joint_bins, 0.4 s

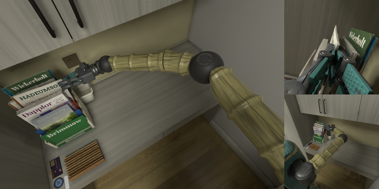R joints 90 11 68 56 26 -53 69, 931 233 357, -7 100 0, 100 7 -3, 3. Torso joints 723. Base. Camera 340 66 909, 52 -20 -83, -46 -89 -7

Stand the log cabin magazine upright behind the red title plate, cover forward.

126 127 128 126 128 127 127 0 128 128 128 128
